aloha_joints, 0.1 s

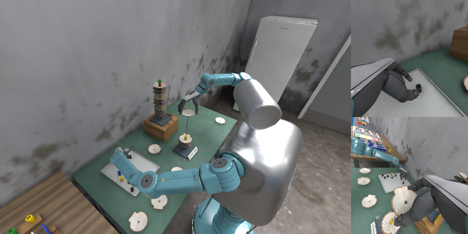R joints 118 40 -88 109 104 -58 33, 464 -40 348, -21 22 -95, 72 69 0, 84, tips 15 -1 125, 23 99 126, 7 98 126. L joints 68 39 -61 48 95 -39 4, 686 308 58, 3 -50 -87, -100 -6 0, 16, tips 15 -25 124, 15 -69 126, 6 -43 74. Torso joints 248. Base. Camera 5 625 930, 51 -60 -61, -74 -67 4
[1.187, 0.680, -1.072, 0.846, 1.662, -0.680, 0.064, 0.16, 0.015, -0.025, 0.124, 0.015, -0.069, 0.126, 0.006, -0.043, 0.074, 2.059, 0.702, -1.537, 1.903, 1.807, -1.011, 0.584, 0.87, 0.015, -0.001, 0.125, 0.023, 0.099, 0.126, 0.007, 0.098, 0.126, 0.248, 0.000, 0.000, 0.000]

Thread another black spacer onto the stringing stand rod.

[1.174, 0.615, -1.058, 0.760, 1.670, -0.658, 0.008, 0.16, 0.015, -0.025, 0.124, 0.015, -0.069, 0.126, 0.006, -0.043, 0.073, 2.047, 0.706, -1.544, 1.914, 1.790, -0.999, 0.590, 0.72, 0.016, 0.012, 0.126, 0.022, 0.091, 0.128, 0.007, 0.093, 0.126, 0.248, 0.000, 0.000, 0.000]
